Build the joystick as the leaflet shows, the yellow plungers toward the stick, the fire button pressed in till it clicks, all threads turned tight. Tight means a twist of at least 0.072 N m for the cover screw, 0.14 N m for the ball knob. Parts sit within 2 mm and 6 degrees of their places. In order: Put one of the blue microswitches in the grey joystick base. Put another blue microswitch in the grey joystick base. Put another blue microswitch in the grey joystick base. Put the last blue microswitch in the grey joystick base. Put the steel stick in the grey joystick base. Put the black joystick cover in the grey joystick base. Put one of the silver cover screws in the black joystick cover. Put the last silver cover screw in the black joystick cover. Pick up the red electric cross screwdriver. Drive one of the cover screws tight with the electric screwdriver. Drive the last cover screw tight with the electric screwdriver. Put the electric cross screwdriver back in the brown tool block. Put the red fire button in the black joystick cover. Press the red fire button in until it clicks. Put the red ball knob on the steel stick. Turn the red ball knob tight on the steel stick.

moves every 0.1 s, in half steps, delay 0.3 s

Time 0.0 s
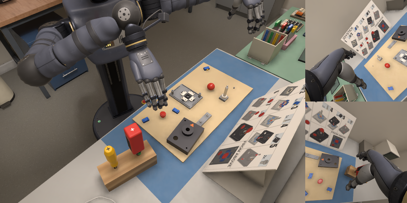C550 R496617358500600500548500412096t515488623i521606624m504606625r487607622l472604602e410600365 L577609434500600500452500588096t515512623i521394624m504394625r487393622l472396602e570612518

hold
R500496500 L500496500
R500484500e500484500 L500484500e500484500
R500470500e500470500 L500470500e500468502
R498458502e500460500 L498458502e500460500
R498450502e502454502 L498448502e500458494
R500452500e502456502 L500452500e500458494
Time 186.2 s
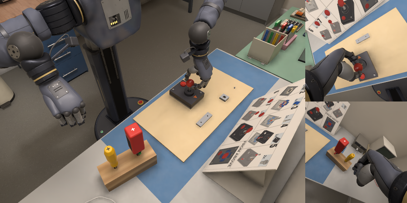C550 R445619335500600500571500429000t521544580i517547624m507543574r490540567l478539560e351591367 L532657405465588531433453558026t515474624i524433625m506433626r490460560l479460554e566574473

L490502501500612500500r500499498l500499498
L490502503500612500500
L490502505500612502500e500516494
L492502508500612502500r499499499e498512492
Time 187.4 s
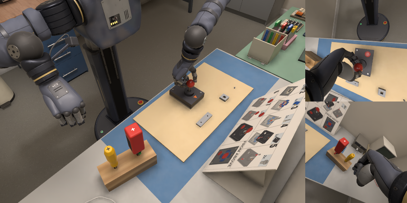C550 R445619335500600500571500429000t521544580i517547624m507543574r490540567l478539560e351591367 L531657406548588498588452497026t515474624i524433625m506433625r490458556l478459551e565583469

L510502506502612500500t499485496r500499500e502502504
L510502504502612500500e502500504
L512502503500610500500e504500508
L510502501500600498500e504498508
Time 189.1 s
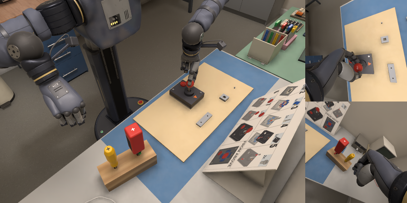C550 R445619335500600500571500429000t521544580i517547624m507543574r490540567l478539560e351591367 L532657407488588455477453415030t514477624i524432625m506431625r490457556l478459551e567583473

L490498498500390500500r500501501l500501501e496500492
L490500496500388500500r500500503l501502503e498498496
L494500494500388500500r500500504l501502505e498498496
L494500492500388500500r500501503
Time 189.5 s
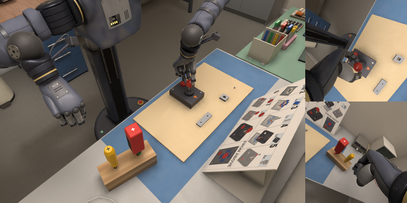C550 R445619335500600500571500429000t521544580i517547624m507543574r490540567l478539560e351591367 L531657406521588458540453422034t514478624i524429625m506429625r490457556l478459551e566584470

L497500490500388500500r500501502l500501503
L499500490498390500500r500502504e500492502
L501498490498390500500r500501505l500500502e500484504
L502498492500388500500t501499500e500484504
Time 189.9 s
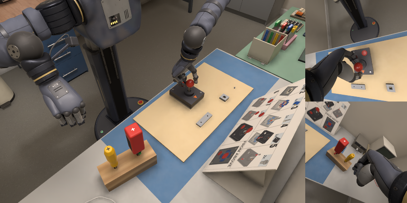C550 R445619335500600500571500429000t521544580i517547624m507543574r490540567l478539560e351591367 L531657406546588489586453479035t514478624i524429625m506429625r490458560l479461555e565584469

L504500492500388500500l501500502e503486510
L508500492500388500500r500500501e502484508
L510500495500388500500l500500502e501480510
L510498497500390500500
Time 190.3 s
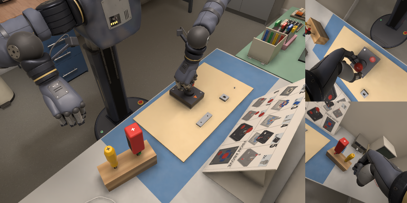C550 R445619335500600500571500429000t521544580i517547624m507543574r490540567l478539560e351591367 L531657405539588527572453551034t515478624i524429625m506429625r490459565l478461558e565581470

L510498499500390500500
L508500500500388498500
L508500502500388498500e498480504
L510500504500388500500e496478502
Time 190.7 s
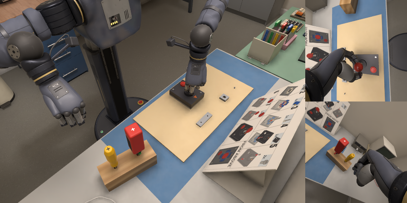C550 R445619335500600500571500429000t521544580i517547624m507543574r490540567l478539560e351591367 L532657405504588547509453588034t515478624i524429625m506429625r490460566l478461560e566578472

L508500506500388500500
L508500508500388500500
L506500508500388500500e498490500
L503500510500388500500e494488494
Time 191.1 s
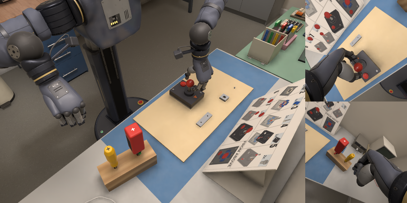C550 R445619335500600500571500429000t521544580i517547624m507543574r490540567l478539560e351591367 L532657405467588534439453564034t515478624i524429625m506429625r490460566l478461560e566574473

L501500510500388500500e494490494
L498500510502390500500
L496500508502402500500
L496500508500418500500
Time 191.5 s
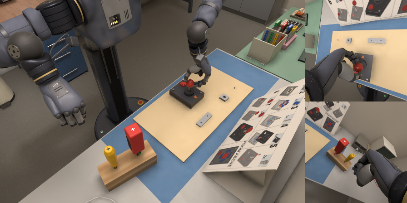C550 R445619335500600500571500429000t521544580i517547624m507543574r490540567l478539560e351591367 L533657406453588497412453495034t515478624i524429625m506429625r490460566l478461560e565572473

L498500506500450500500
hold
hold
hold
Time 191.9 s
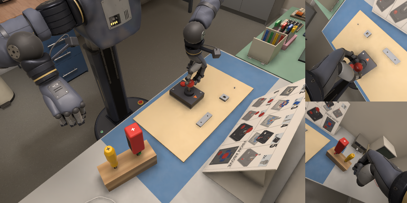C550 R445619335500600500571500429000t521544580i517547624m507543574r490540567l478539560e351591367 L532657406464588470432453444034t515478624i524429625m506429625r490460566l478461560e565572472

L502500498t500495500i500504500m500505500
hold
L502500498500502498500t500495500m500505500
L500500500500504498500t500501500i500504501m500499500
L500500500500508500500m500499500
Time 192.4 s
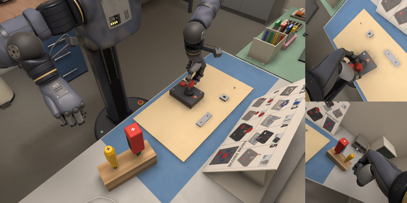C550 R445619335500600500571500429000t521544580i517547624m507543574r490540567l478539560e351591367 L532657406466588468437453439034t515478624i524429625m506429625r490460566l478461560e565572472

L502502498500516500500i500502500e502496504
L502502496500542500500t501487497i499503498m500506498r500500499l501500499
L502502494500570500500t501479495i499506498m500510497r500500497l501500497
L502502492500590500500t501485497i499504499m500507498e504504506
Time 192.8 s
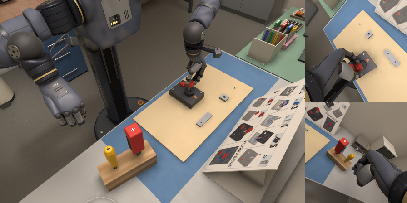C550 R445619335500600500571500429000t521544580i517547624m507543574r490540567l478539560e351591367 L533657406465588469434453441029t515477625i524434626m506431626r490460566l478461560e565572472

L502504490500602500500t500485497i499506499m500507498r500500497e502500504
L501504490500608500500t500483495i499507498m500509497r500500497l501499497e504502506
L496504492500610500500t500480494i499508497e504510504
L494504492500610500500t501477493i499509497m499510496r500500497e504512502
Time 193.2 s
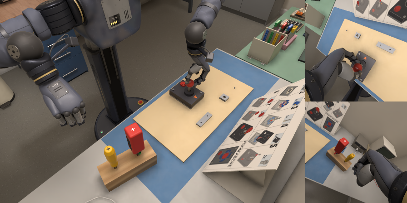C550 R445619335500600500571500429000t521544580i517547624m507543574r490540567l478539560e351591367 L533657405455588489414453478026t516474624i524434625m506432625r490460563l479461557e565572473

L494504494500608500500t501475492i499510497m499511496r500500497l500500498e502512498
L492506494498608500500t501474491i499511497m499512495l500500498
L492506496498610500500r500499497l500500498
L492506498500610500500i498510497l500499498e500514494
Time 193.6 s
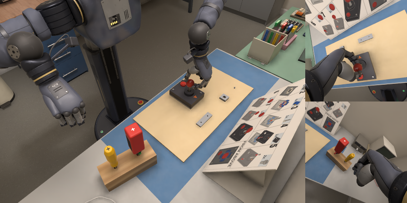C550 R445619335500600500571500429000t521544580i517547624m507543574r490540567l478539560e351591367 L532657405458588522422453541025t516474624i524435625m506433625r490460561l479460555e566574473

L492506500500608500500e498512492
L492506502498608500500e500518494
L492506504498610502500t500474492r499499499l500499499e500520494
L492508506500610502500e499520490
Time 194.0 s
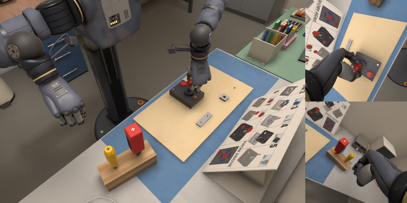C550 R445619335500600500571500429000t521544580i517547624m507543574r490540567l478539560e351591367 L532657405493588547487453587025t516474624i524435625m505433625r490459557l479460552e566577472

L494508508500608500500e500520494
L496508510500608500500e498518492
L496508510500610502500e500518496
L497508512502610502500e502516500
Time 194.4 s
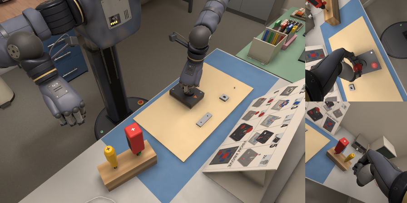C550 R445619335500600500571500429000t521544580i517547624m507543574r490540567l478539560e351591367 L531657405530588536556453568025t516474624i524435625m505434625r490458556l478459551e565580470

L501508512502610502500e500512498
L503508510502610502500e500512498
L504508508502606502500e502506502
L504508508502598502500t497474491m501510496r500499500
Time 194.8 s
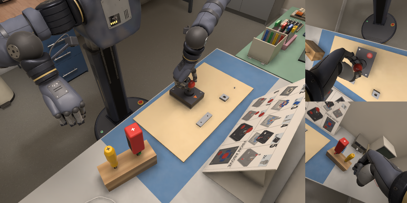C550 R445619335500600500571500429000t521544580i517547624m507543574r490540567l478539560e351591367 L531657406548588502588452504025t516474624i523436625m505434625r490458556l478458551e565583469

L504508506502582500500t494474491m501509497
L502508504502548500500t491474491
L502508502502518502500
Lt488475491
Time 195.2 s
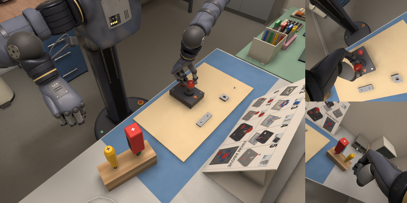C550 R445619335500600500571500429000t521544580i517547624m507543574r490540567l478539560e351591367 L531657406535588468565452440024t521474624i523436625m505435624r490458556l478458551e566584469

hold
L498510500502504500500
L500510502502524500500t488476492m501511496
L502510502502542500500
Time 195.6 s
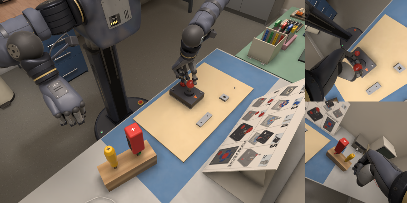C550 R445619335500600500571500429000t521544580i517547624m507543574r490540567l478539560e351591367 L532657406527588461551452428023t521473624i523436625m505434625r490457556l478458551e566584470

L502510502504530500500e498500496
L498510500504512502500t488476491i500506498e498498496
hold
hold
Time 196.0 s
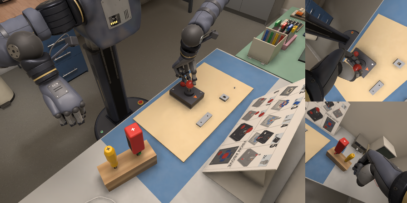C550 R445619335500600500571500429000t521544580i517547624m507543574r490540567l478539560e351591367 L532657407521588457538452421021t520472624i523438624m506434625r490457556l478458551e566584471

Lt495484495i500502499m500509496
L496512500502500500500t496494499i500501500m500504499
Lt500501500i500499500m500499500
L498510500502500500500t499502500i499498500m500498500
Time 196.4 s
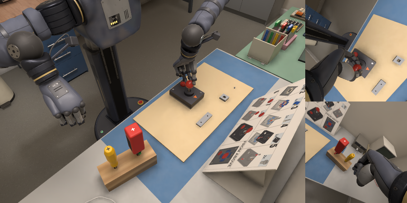C550 R445619335500600500571500429000t521544580i517547624m507543574r490540567l478539560e351591367 L532657407518588456535453419020t520471624i524440624m506433625r490457556l478458551e566584471

L498510498t499503500i500496500m500496500
Lt498503500i500495500m500496500
L498502500500498500500t496513500i500485501m500488500r500501502l500501504
L498496504t495522500i500477502m500482500r500502506l500501503
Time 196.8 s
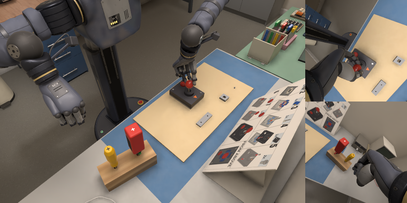C550 R445619335500600500571500429000t521544580i517547624m507543574r490540567l478539560e351591367 L532658407519588456535453419024t522474624i524439624m506432625r490457556l478458551e566584470

L495480512t496518501i500479502m500484500r500501504l501502506
L495460522r500501503l500501503
L498438534t499502500r500500502
L506424544l500500502
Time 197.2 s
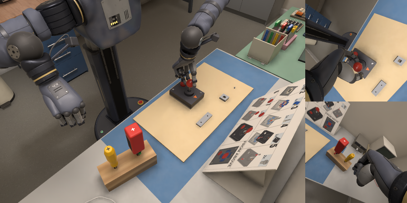C550 R445619335500600500571500429000t521544580i517547624m507543574r490540567l478539560e351591367 L531658406519588457535453419049t518486624i524424625m506420626r490458558l478459553e566584470

L523424551r500500502e515460563
L541430556i500499500r500500502e514462575
L547434554r500500502l501500502e512470579
L546438550r500500502e506476570
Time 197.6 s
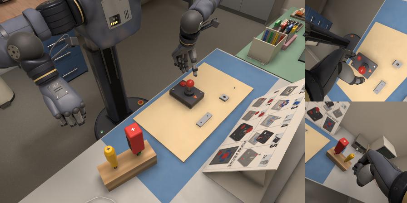C550 R445619334500600500571500429000t521544580i517547624m507543574r490540567l478539560e351591367 L531645414519588457535453419069t515495624i524412626m506411625r490459562l478460557e568578477

L536452540
L525468527r500501501
L513484513502498500500r500501501
hold
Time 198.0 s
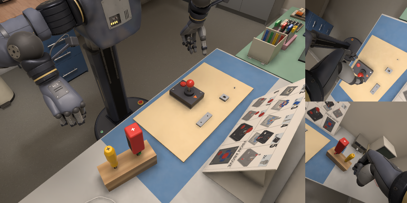C550 R445619335500600500571500429000t521544580i517547624m507543574r490540567l478539560e351591367 L540630426519588456536452420069t515495624i524411626m506411625r490459565l479461559e570571494

hold
hold
hold
hold
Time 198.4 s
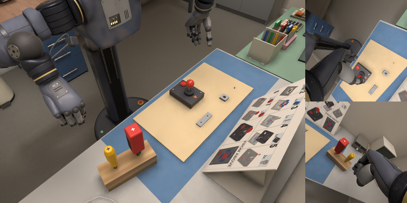C550 R445619335500600500571500429000t521544580i517547624m507543574r490540567l478539560e351591367 L544626430519588457536453419069t515495624i524411626m506411625r490460566l479461559e570570500

hold
hold
hold
hold
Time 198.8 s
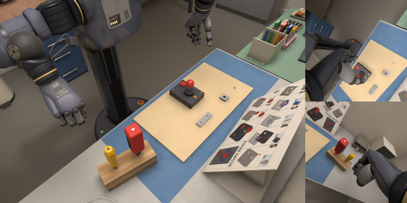C550 R445619335500600500571500429000t521544580i517547624m507543574r490540567l478539560e351591367 L544626429519588457536453419069t515495624i524411626m506411625r490460566l479461559e570570499

hold
hold
hold
hold
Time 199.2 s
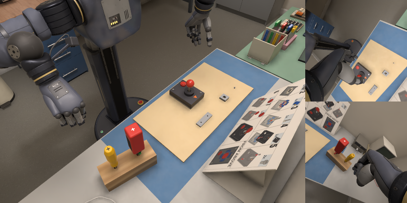C550 R445619335500600500571500429000t521544580i517547624m507543574r490540567l478539560e351591367 L544626429519588457536453419069t515495624i524411626m506411625r490460566l479461559e570570499

done
